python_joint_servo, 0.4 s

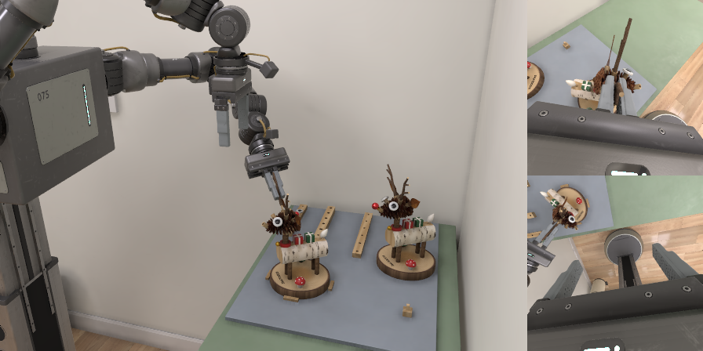R joints 142 -11 -138 83 -34 57 -169, 528 3 1353, 0 0 -100, 0 -100 0, 110. L joints 85 58 -107 113 -19 -9 -105, 567 216 1121, 49 -61 -63, -83 -54 -12, 6. Torso joints 920. Base. Camera 853 -926 1662, -25 89 -38, 96 27 -2
right.servo_j([2.485, -0.185, -2.401, 1.450, -0.594, 0.996, -2.953])
right.gripper.move(0.110)
left.servo_j([1.491, 1.012, -1.875, 1.980, -0.337, -0.150, -1.838])
left.gripper.move(0.006)
torso.move(0.920)
base.move(0.000, 0.000, 0.000)

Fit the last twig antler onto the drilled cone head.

left.servo_j([1.469, 0.994, -1.875, 1.957, -0.319, -0.153, -1.852])
left.gripper.move(0.004)
